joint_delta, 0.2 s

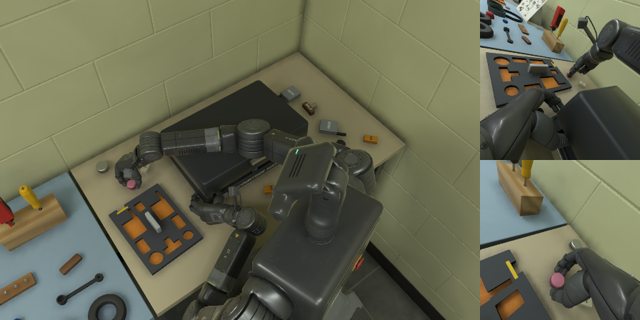R joints 71 6 -72 52 52 -58 38, 640 16 23, -11 13 -98, 98 20 -9, 31, tips 14 23 125, 24 68 126, 6 69 125, -10 43 56, -22 42 51. L joints 27 5 -75 111 -35 -95 150, 404 -86 44, 67 -58 -46, -58 -80 16, 49, tips 15 -15 125, 24 -78 125, 6 -79 125, -10 -40 66, -21 -39 59. Torso joints 304. Base. Camera -101 427 1268, 33 -46 -82, -81 -59 0

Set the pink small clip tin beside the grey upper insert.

R514504507514504479503511t500495500i500506500m500506500r500498504l501497504 L500499502501502499499499t502499500i500500500m500500500r500500500l500500499 B500500500
